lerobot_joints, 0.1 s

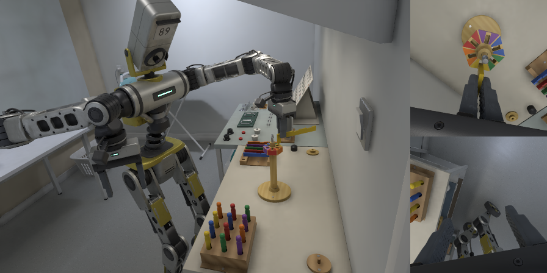R joints -39 101 50 112 -78 97 66, 360 -385 270, 1 -1 -100, -58 -82 0, 74. L joints 101 23 -98 71 100 -90 99, 539 127 238, 0 0 -100, -79 61 0, 5. Torso joints 438. Base. Camera 910 -649 628, -63 66 -40, 76 64 -13
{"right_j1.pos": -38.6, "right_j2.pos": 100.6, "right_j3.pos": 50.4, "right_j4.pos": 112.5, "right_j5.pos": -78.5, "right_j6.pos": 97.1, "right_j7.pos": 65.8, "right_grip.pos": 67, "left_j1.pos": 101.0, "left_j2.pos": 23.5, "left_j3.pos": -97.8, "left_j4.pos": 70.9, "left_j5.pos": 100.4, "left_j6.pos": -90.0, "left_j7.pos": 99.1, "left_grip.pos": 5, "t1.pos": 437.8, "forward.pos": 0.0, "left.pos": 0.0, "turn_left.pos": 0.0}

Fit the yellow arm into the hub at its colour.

{"right_j1.pos": -38.6, "right_j2.pos": 100.6, "right_j3.pos": 50.4, "right_j4.pos": 112.5, "right_j5.pos": -78.5, "right_j6.pos": 97.1, "right_j7.pos": 65.8, "right_grip.pos": 67, "left_j1.pos": 100.9, "left_j2.pos": 23.5, "left_j3.pos": -97.9, "left_j4.pos": 71.5, "left_j5.pos": 100.3, "left_j6.pos": -89.8, "left_j7.pos": 99.5, "left_grip.pos": 0, "t1.pos": 437.8, "forward.pos": 0.0, "left.pos": 0.0, "turn_left.pos": 0.0}
